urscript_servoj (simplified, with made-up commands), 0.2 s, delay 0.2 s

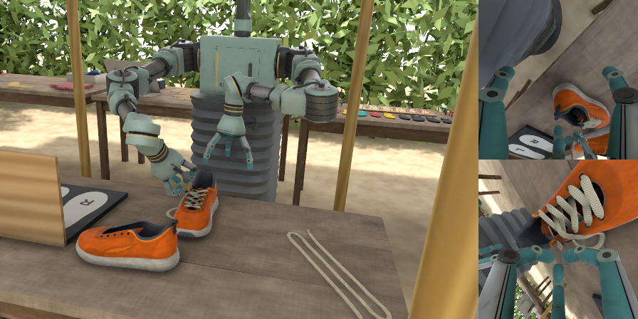R joints 79 15 -99 58 160 -115 141, 467 -67 92, -60 21 -77, 30 -83 -46, 14, tips 0 -15 133, 13 8 133, -13 8 132. L joints 78 19 -92 136 109 -112 48, 309 30 129, 6 -6 -100, 27 96 -5, 142, tips 0 82 146, 71 -41 147, -71 -41 146. Torso joints 391. Base. Camera 1478 313 535, -93 -19 -32, -22 97 5
right: servoj([1.3771, 0.2596, -1.7275, 1.0150, 2.7882, -2.0036, 2.4674])
right: rq_move(230)
right: set_thumb([0.000, -0.015, 0.133])
right: set_index([0.013, 0.008, 0.133])
right: set_middle([-0.013, 0.008, 0.132])
left: servoj([1.3679, 0.3288, -1.6138, 2.3733, 1.9106, -1.9626, 0.8363])
left: rq_move(0)
left: set_thumb([0.000, 0.082, 0.146])
left: set_index([0.071, -0.041, 0.147])
left: set_middle([-0.071, -0.041, 0.146])
set_torso([0.391])
set_base([0.000, 0.000, 0.0000])

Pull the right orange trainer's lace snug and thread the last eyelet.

right: servoj([1.4429, 0.2879, -1.7348, 1.0705, 2.8537, -2.0383, 2.5215])
right: set_thumb([0.000, -0.015, 0.132])
left: set_middle([-0.072, -0.041, 0.147])
set_base([0.000, 0.000, 0.0002])
